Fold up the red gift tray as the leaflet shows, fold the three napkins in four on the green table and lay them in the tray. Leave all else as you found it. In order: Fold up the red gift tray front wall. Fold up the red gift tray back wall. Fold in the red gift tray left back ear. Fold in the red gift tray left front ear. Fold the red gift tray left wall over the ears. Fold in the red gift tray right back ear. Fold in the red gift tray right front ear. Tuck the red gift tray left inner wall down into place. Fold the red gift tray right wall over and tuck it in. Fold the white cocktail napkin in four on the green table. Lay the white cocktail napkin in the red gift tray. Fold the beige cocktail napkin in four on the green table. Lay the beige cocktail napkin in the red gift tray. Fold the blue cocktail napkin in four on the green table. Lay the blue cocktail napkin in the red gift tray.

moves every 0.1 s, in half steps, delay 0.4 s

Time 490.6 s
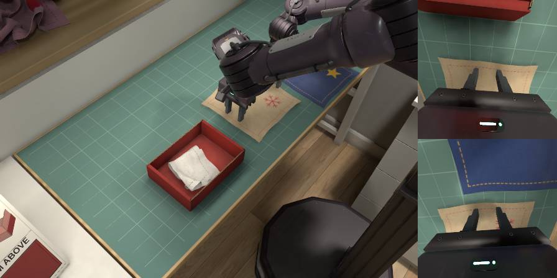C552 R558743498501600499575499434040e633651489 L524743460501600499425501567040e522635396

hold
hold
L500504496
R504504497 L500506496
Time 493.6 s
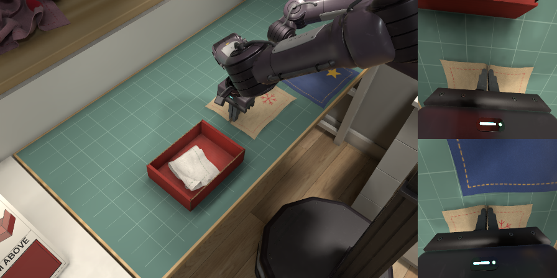C552 R558747499500600500575500434003e631651489 L524747460500600500425501567003e523636398

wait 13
R506504497
hold
R504506497
hold
hold
hold
hold
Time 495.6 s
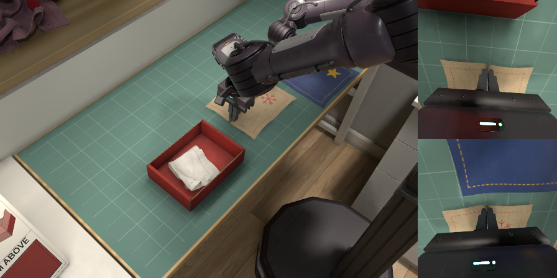C552 R558747499500600500575500434002e632651489 L524747460500600500425501567003e523636397

hold
R505504496
hold
hold
R505506496
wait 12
R505504496
hold
R504506497
L503504495
hold
L503506495
R505504496
hold
hold
hold
R505502496 L503504495
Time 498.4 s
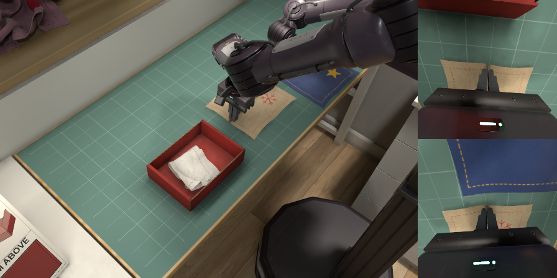C552 R558747499500600500575500434002e631651489 L524747460500600500425501567003e523636398

R505496496 L503498495500500500500
R504488497498502499500 L503488495
R501478498 L502478496
R501470498 L501470498
R501466498 L501466498
R500460500 L500460500
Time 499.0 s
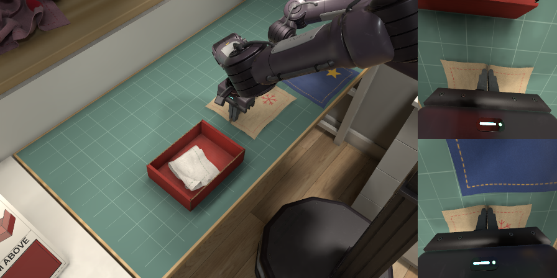C552 R558746499500600499575499433002e632651489 L524746460501600499425501567003e523636396

R500454500 L499454502
R499450502 L499450502
R500446500 L499446502
R500448500 L499448502
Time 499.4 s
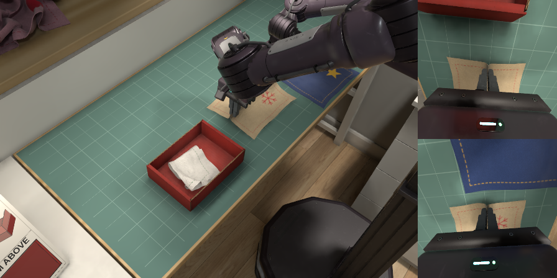C552 R558739499500600499574499433002e633651489 L524740460500600500425501567003e520634395

R499452497e481502490 L501452498
R497458496e477514458 L501458498
R492462498502500501500e475530412 L501464498
R501470498e474528395 L504470497
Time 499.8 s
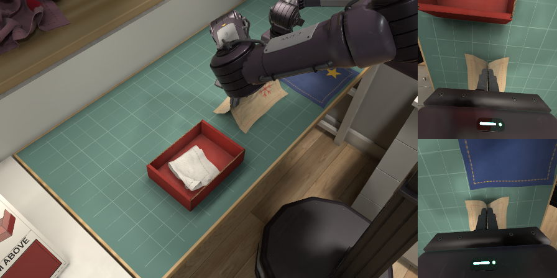C552 R557727499500600499574499433002e633652488 L523727461501600500425501567003e516630392

R511478497499500497500e478514427 L502476496
R508484498e482502465 L501482498
hold
hold
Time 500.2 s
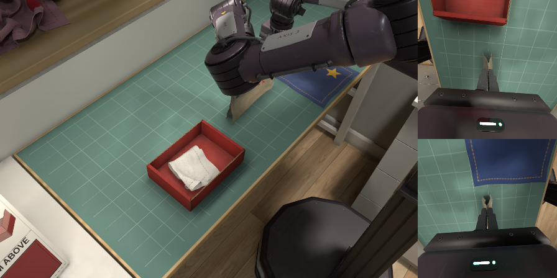C552 R556719499499600500574500433002e630655478 L523720461500600500425501567003e514628391

hold
hold
hold
hold
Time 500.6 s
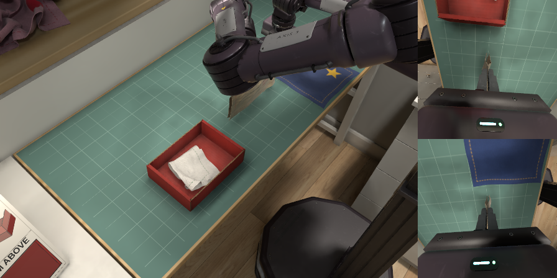C552 R557717499500600499575499433002e626657466 L523717461501600500425501567003e513627391

L501502498
R503498499 L502502501
hold
hold
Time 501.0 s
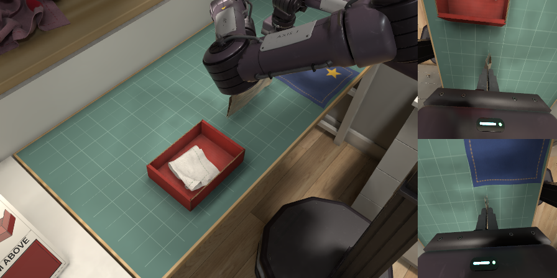C552 R557717499500600499575499433002e626657466 L523717461501600500425501567003e513627391

hold
hold
hold
hold
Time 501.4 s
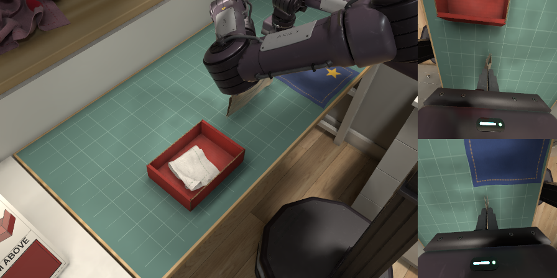C552 R557717499501600499575499433002e626657466 L523717461501600499425501567003e513628391

hold
hold
hold
hold
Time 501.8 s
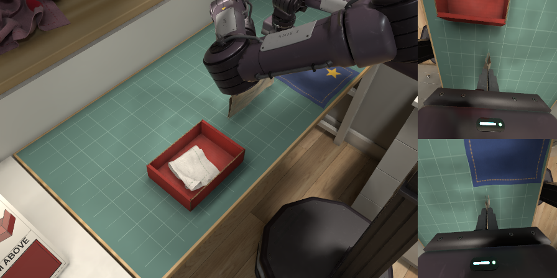C552 R557717499500600499575499433002e626658466 L523717461501600500425501567003e513628391

hold
hold
R508502498504502505500 L506504494503500506500
R513510493509500509500 L512510491508500511500
